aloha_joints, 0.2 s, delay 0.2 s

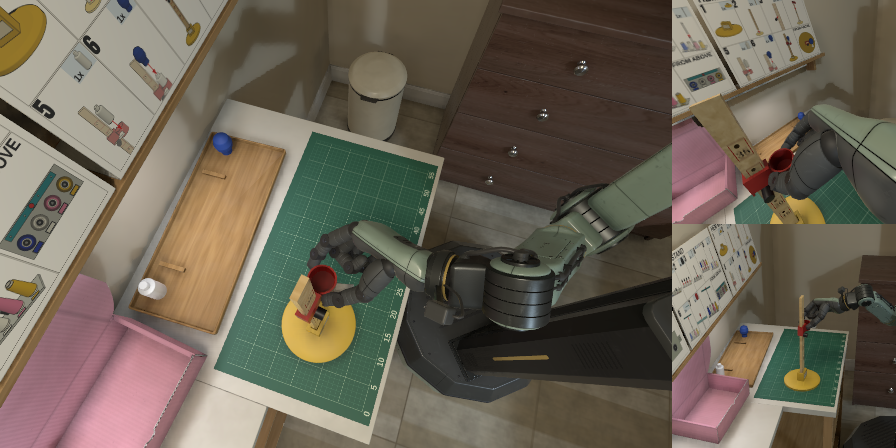R joints -103 -3 133 -46 -86 104, 131 494 259, -2 79 -61, 100 3 1, 23, tips 20 28 149, 20 85 150, 8 54 76, -14 52 67. Torso joints 689. Base. Camera 10 513 810, 33 -11 -94, -35 -94 -1
[-1.795, -0.048, 2.316, -0.802, -1.498, 1.814, 0.20, 0.020, 0.028, 0.149, 0.020, 0.085, 0.150, 0.008, 0.054, 0.076, -0.014, 0.052, 0.067, 0.689, 0.000, 0.000, 0.000]

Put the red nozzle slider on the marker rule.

[-1.794, -0.052, 2.314, -0.801, -1.495, 1.817, 0.07, 0.022, 0.046, 0.145, 0.022, 0.067, 0.146, 0.008, 0.054, 0.076, -0.014, 0.051, 0.068, 0.689, 0.000, 0.000, 0.000]
